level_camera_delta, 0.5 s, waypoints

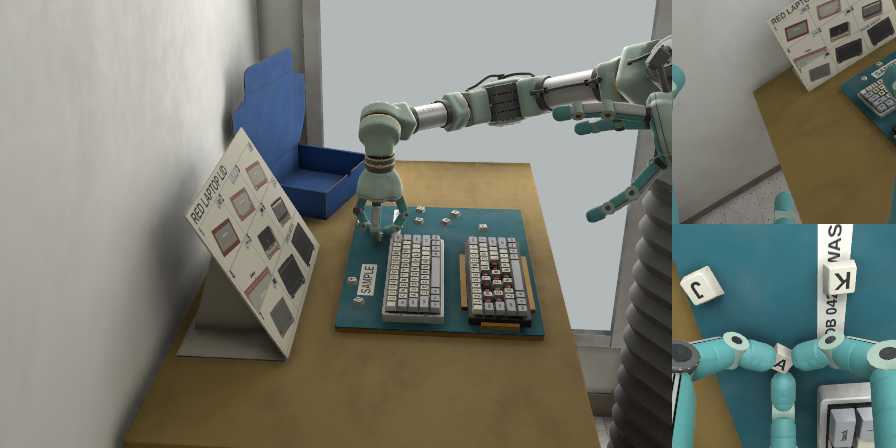R 73 787 1574, 0 100 -1, 75 0 -66, 14, tips 0 -15 133, 13 7 133, -14 7 133. L 307 400 1031, -89 37 28, 28 -5 96, 142, tips 0 82 147, 71 -41 147, -71 -41 147. Camera 802, -1 43 90, 100 2 0

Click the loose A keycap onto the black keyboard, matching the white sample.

R513469482503484506486t500504498i494497496m506497496 L500500500500500500500
